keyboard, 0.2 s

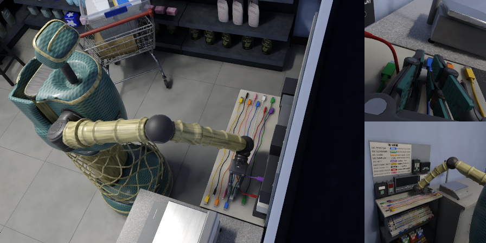R 10 1464 541, -33 32 -89, -94 0 35, 15. Base. Camera 1503, -13 83 54, 99 15 0

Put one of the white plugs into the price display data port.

> a16 r24 w7 q4 x15
